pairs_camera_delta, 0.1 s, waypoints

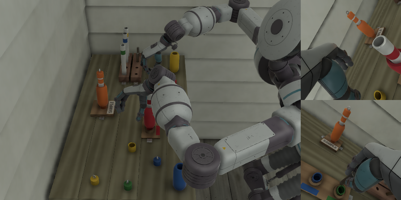R 5 -158 2004, 0 80 60, -100 -2 2, 5, tips 22 44 153, 34 70 155, 9 70 154. L -91 57 1667, -24 89 38, 83 40 -40, 74, tips 21 -10 153, 34 -106 155, 9 -105 155. Base. Camera 1240, 0 -80 -60

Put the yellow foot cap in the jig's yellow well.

R: position x=+4 y=+38 z=-36 rotation rx=+0.3 ry=+0.1 rz=-0.3 grip=-5 thumb thumb_x=+1 thumb_y=+10 thumb_z=-3 index index_x=-1 index_y=-5 index_z=-2 middle middle_x=+0 middle_y=-5 middle_z=-2 | L: position x=+4 y=+46 z=+2 rotation rx=+6.3 ry=-0.5 rz=-6.7 grip=+1 thumb thumb_x=+0 thumb_y=+0 thumb_z=+0 index index_x=+0 index_y=+0 index_z=+0 middle middle_x=+0 middle_y=+0 middle_z=+0 | base forward=+1 left=+0 turn_left=+0.0
